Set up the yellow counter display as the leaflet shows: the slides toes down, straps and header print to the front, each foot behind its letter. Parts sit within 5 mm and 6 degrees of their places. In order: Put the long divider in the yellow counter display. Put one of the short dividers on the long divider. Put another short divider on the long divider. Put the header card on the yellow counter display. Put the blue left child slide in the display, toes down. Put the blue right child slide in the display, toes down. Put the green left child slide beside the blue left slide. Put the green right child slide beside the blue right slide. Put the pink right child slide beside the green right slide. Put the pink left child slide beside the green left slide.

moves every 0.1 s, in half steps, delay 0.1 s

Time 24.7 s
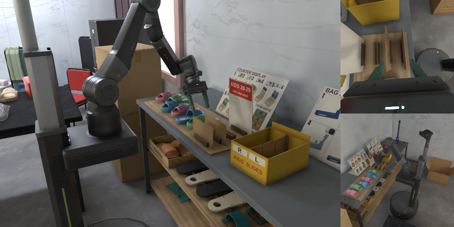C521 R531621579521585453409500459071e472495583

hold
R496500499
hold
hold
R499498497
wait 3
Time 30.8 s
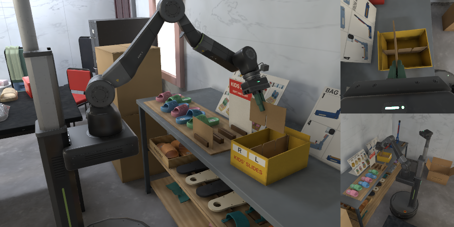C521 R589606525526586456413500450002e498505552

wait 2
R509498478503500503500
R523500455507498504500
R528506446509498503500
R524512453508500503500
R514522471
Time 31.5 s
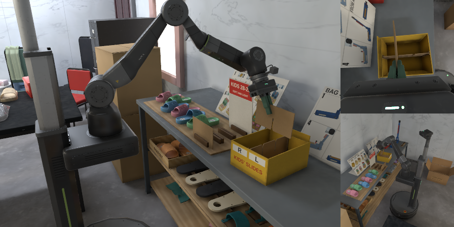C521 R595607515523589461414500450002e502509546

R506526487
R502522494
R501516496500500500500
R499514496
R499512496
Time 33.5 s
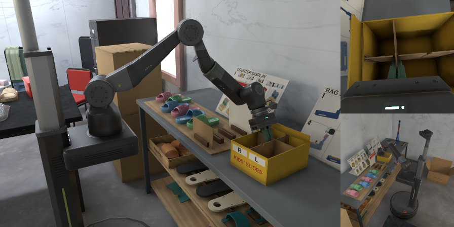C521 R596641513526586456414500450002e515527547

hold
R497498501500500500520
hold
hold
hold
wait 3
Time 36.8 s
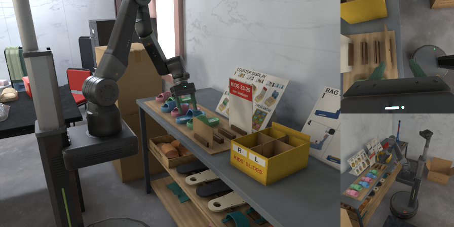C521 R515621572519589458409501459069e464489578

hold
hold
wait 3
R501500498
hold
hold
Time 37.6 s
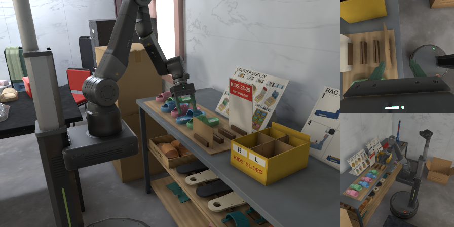C521 R515621572519589459409501459069e464489578

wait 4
R522508491500500500485
R544520483500500500470
R553536480
R549544479500500500465
R537548479
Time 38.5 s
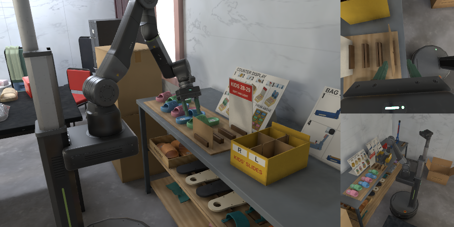C521 R524627568518589459409500459031e475495578

R521550482500498500496
R509546486
R503538491
R499522496
hold
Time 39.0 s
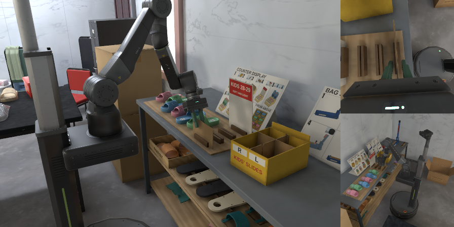C521 R529639565518589458409500459024e484502580

hold
R501498498500500500476
hold
hold
hold
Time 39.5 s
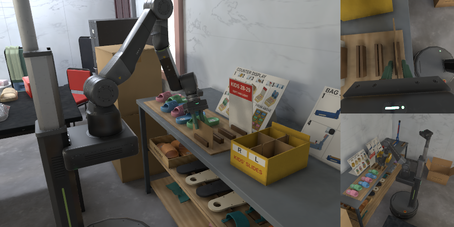C521 R529640564518589458409500459012e485503580

hold
hold
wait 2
R498476499
R498450499
R501434498501500498500
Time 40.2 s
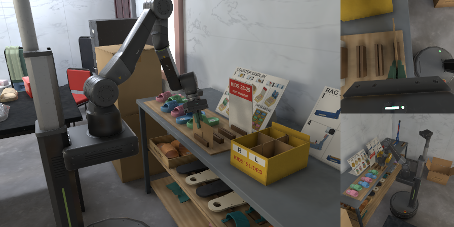C521 R529636565518589459409499459002e481499579

R506426496
R518414491
R530410480500500500500
R550428464501498503500
R569450451501496503500
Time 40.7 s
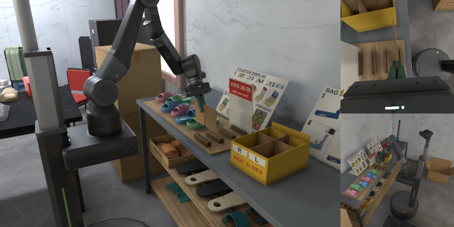C521 R533616562519589459409500458002e471490570

R579470440502494501500
R577482433
R573486427501496498500
R570488422499494497500
R565486418499494497500
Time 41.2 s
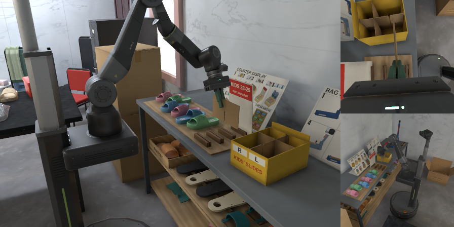C521 R556608544519590462411500454002e480492558

R558486416499494497500
R552488414497496497500
R547490417496496499500
R535498434
R522504454499498497500
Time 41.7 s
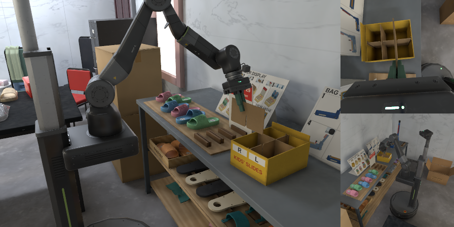C521 R571605521522590461413500450002e487495548

R508504477
R500500494498500499500
hold
hold
hold
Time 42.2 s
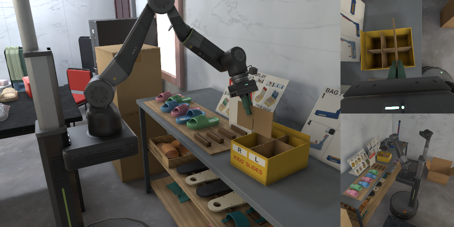C521 R573606516523589461414500450002e489496546

hold
R495498503
hold
hold
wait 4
R509498478504500501500
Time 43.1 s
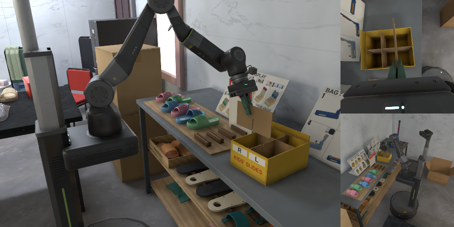C521 R573606516523589461414500450002e488496547

R523500455507500504500
R528508448507500504500
R526514454506500502500
R516520470504500501500
R504526487
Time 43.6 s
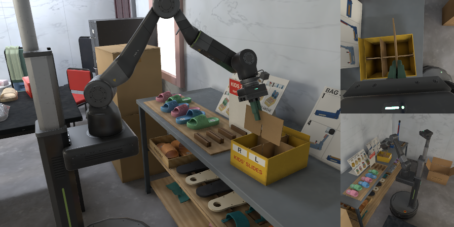C521 R580609505520592466414500450002e495501540

R501522496
R499518497
R499514496
R501512496
R500510500499500497500
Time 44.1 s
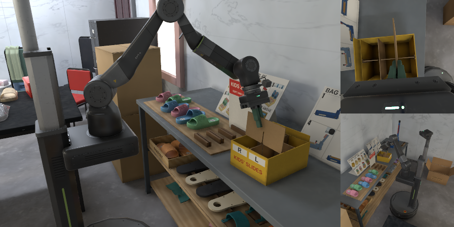C521 R580615503520592466414500450002e498504539

R497512503495500496500
R494524506491500495500
R494536506491500495500
R496546505
R497552503
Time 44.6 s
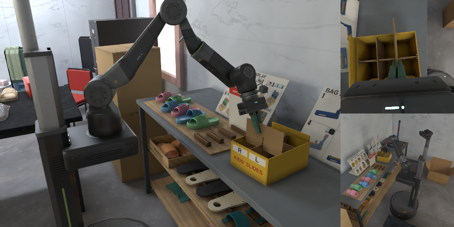C521 R580623504523589461414500450002e501508540

R497554501
R496554501
R496550501
R497544501
R497532501
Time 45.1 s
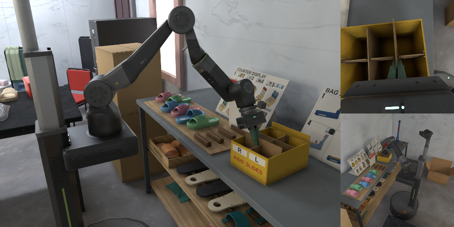C521 R580638505523589461414500450002e508516540

R497520501
R497508501
hold
hold
R497498501500500500520
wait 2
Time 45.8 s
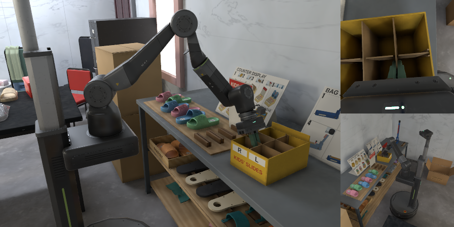C521 R580641505523589461414500450002e510518540

hold
hold
hold
hold
hold
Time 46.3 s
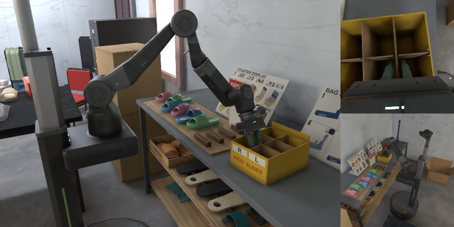C521 R580641505523589461414500450022e510518540

R496472505
R492444512
R489428515
R488424517
R485416527498500499500
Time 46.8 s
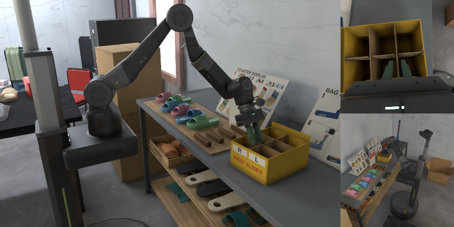C521 R578629507523589461414500450022e502509542

R480410540498502499508
R472412552498504499500
R468416559496504499528
R462418563497506497500
R456420563499506497540
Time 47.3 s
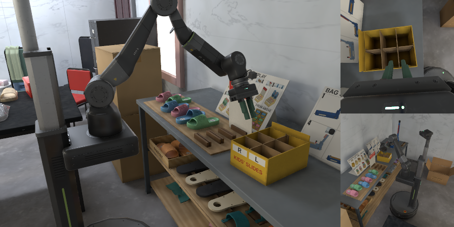C521 R572605520523588458412501452041e486494550

R450424561499506497500
R447426558497506497500
R444428553497506497500
R444434549499506497500
R452452537
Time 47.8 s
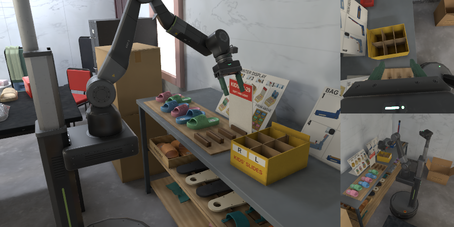C521 R560587535524586456410503456071e470485554

R466472525500504500500
R482488511
hold
hold
hold
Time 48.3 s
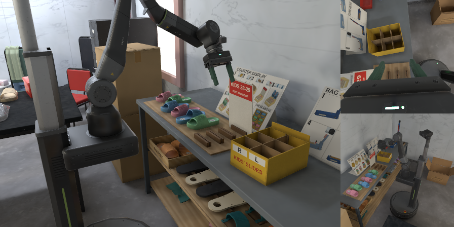C521 R552580541523586455409503459071e461482554

hold
hold
B504506500
B511516500
R498500506498500499500 B518528500
B524537500
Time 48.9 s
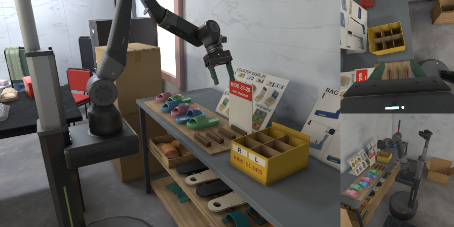C521 R553580548523586455409503459071e463482562

B529544500
B532548500
B533550500
B532549500
B530545500
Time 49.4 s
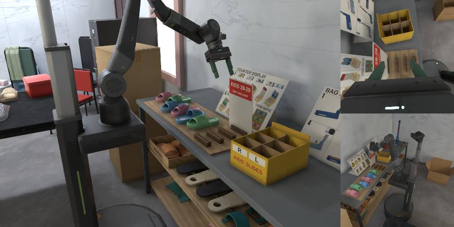C521 R559580580523586454409503459071e468482593

B525538500
B519530500
B513520500
hold
hold
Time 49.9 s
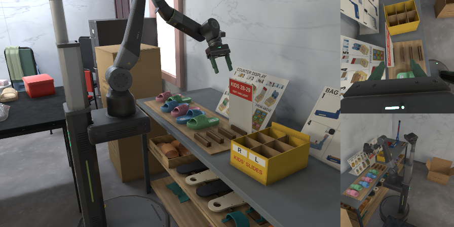C521 R562580597523586454409503459071e471482609

hold
hold
hold
hold
R498498499
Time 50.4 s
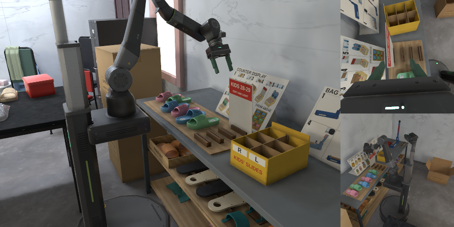C521 R562580596523586454409503459071e471482609

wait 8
R499500497
hold
hold
hold
R515504486500500500488
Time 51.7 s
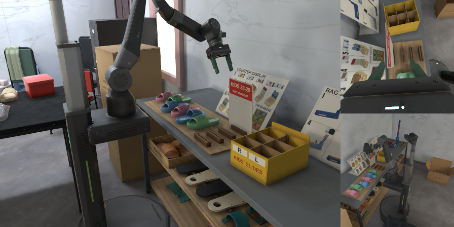C521 R562580596523586454409503459071e472482609

R533510471500500500474
R547518459501500498500
R554522457501500498464
R547530459
R537538466501500498482
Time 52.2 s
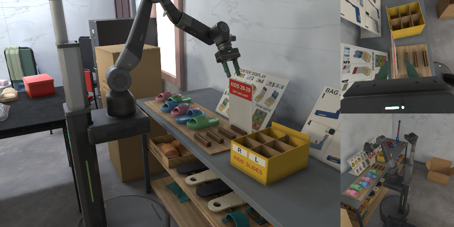C521 R575586586523586455409503459035e483487607

R523542476
R514542484501500498497
R508540488
R503534491
R501518496
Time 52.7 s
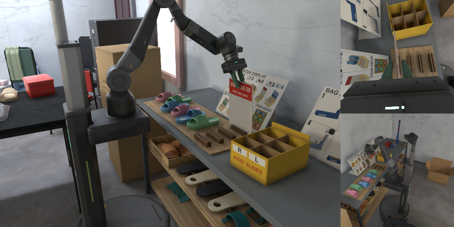C521 R579597581524586455409504459024e492492607

hold
R497498501
R496498501500500500476
hold
hold
hold
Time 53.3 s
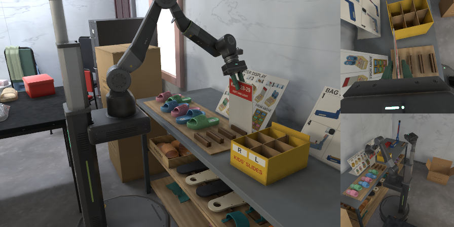C521 R579598581524586455409504459016e492492607

hold
hold
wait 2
R497476501
R498454499
R499440496
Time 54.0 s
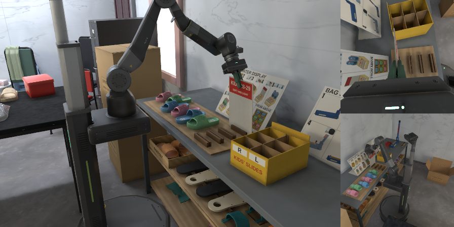C521 R579593581524586455409504459002e490491606

R504434489
R511432468497498501500
R516430446499496502500
R518434432499496502500
R516436425499496502500
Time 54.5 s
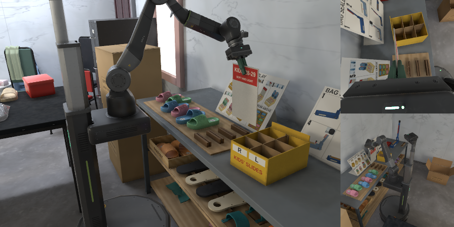C521 R583575570524586455410503457002e485487601

R515438425499494502500
R509440423497494501500
R507442422497494501500
R508448420497494501500
R517480423498494499500
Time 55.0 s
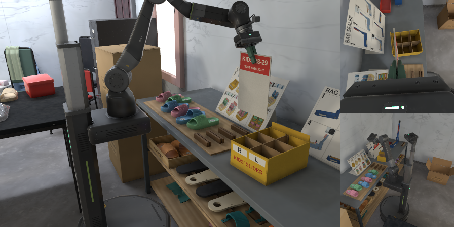C521 R587559548525586456412500452002e485487593

R525514432498496499500
R523530455
R516530478500498500500
R504518493
R499504497
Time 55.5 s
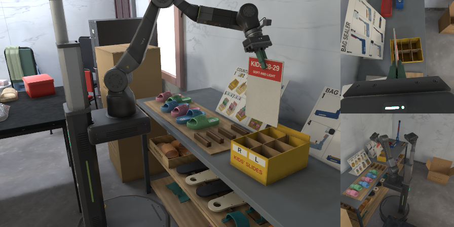C521 R592565537525586456414500449002e491491588

hold
hold
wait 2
R497498503
R496498505
hold
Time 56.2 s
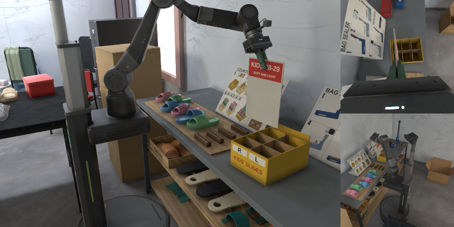C521 R592565537526586456414500449002e492492588

hold
hold
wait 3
R515496482
R535496463502500501500
R550498451504500499500
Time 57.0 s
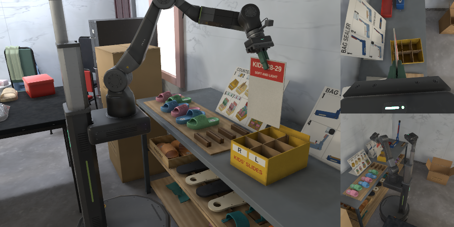C521 R595565534525586457414500449002e493493587

R554496446504500499500
R554496444
R554498444503500499500
R547504454503500499500
R538512468
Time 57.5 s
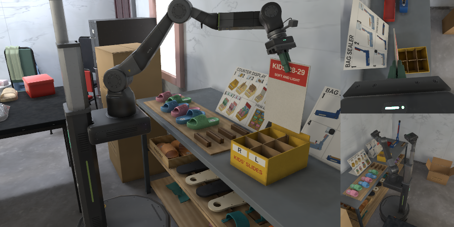C521 R612566518525588460414502450002e512511577

R525520487
R513524500500500500500
R506518502
R503512497
R500510494
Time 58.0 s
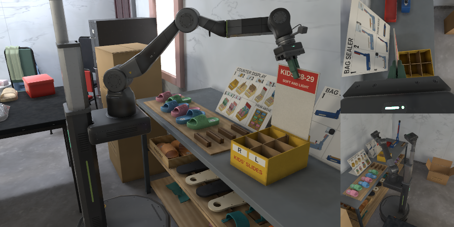C521 R616571516525588460414502450002e517517575

R499510496
R497510503498500499500
R494514511496498499500
R495522515494500498500
R492524516492500497500
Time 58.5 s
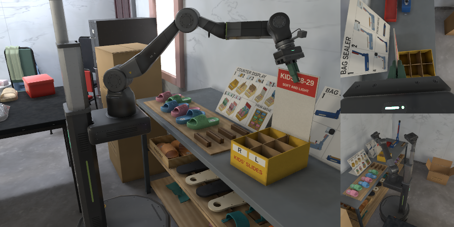C521 R616576517526587458414501450002e516516576

R494532513
R496540505498500499500
R497546501
R497546501
R496544501
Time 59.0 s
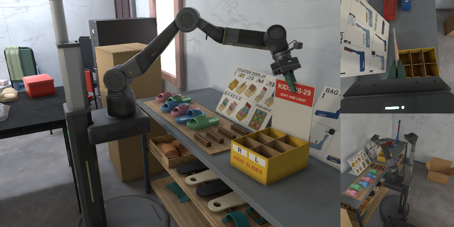C521 R616588519526586456414500449002e517517577

R496542501
R496538501
R497532501
R497524501
R497514501
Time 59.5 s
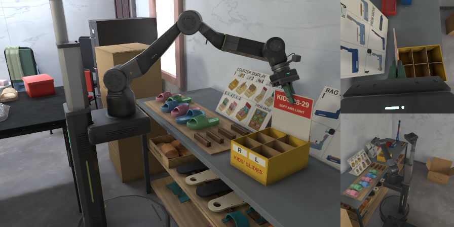C521 R616597519526586456414500449002e519519577

R497506501
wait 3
R496496501500500500520
hold
hold
R497498501
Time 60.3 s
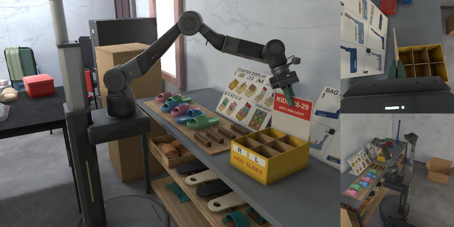C521 R616599518526586456414500449002e519520577

hold
hold
hold
hold
R493472508
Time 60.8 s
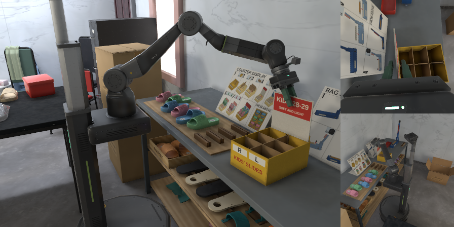C521 R616599518526586456414500449022e519520577

R489444513
R487426519
R485430527499498502500
R481448557503492505500
R475472589508488509500
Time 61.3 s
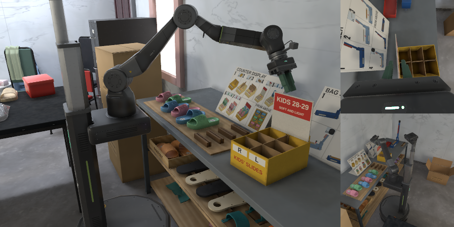C521 R613583526526587458415499447022e513511581

R467492605508486513500
R462504608508484515500
R458510606508482513500
R453512602508482513500
R447516601508482515500
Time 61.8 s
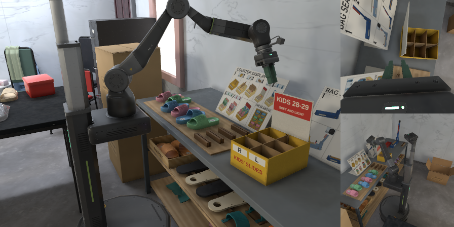C521 R603584555521592468425494434022e505501593

R446518600508482515504
R442518597508482515500
R437520593508482515509
R434522592507482517500
R432522589507482517515
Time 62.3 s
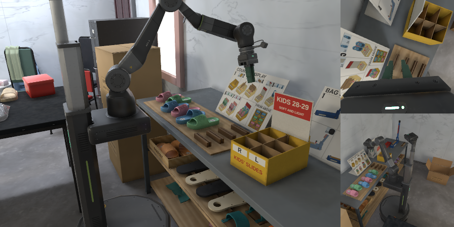C521 R586590582511597476439488421022e496495602

R431524587507482517500
R428524583507480517522
R426526583506480519500
R426528583506478519508
R428530583506478519500
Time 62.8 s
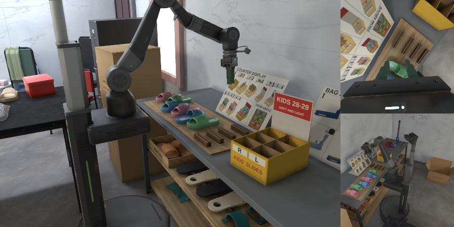C521 R567598605499599483458484410052e490491611

R430530584506478521508
R434532585507476523500
R438534585507476523508
R443536589507474523500
R447536590507474523505
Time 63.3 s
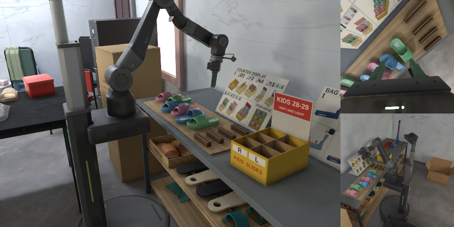C521 R551606627484598486481483403068e488492619

R453538592505474523500
R458540594505476523500
R460540594504476525500
R461540592504476525500
R461542592505476523500
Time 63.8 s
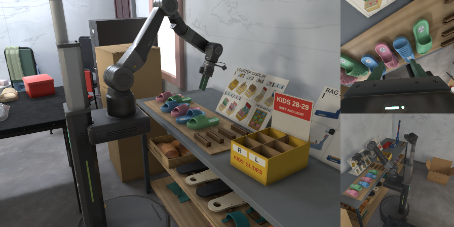C521 R538619655464592483511486402073e494504639

R459544590505476523500
R456544587505476523500
R455546584505478523500
R453546579506478521500
R453546571504480520500
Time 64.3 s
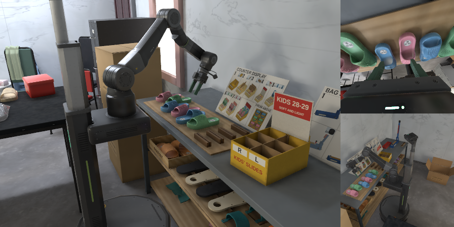C521 R527630678451584477533494406073e496517654

R461540552503484516500
R474532534503490509500
R485516514503496505500
R495504503
hold
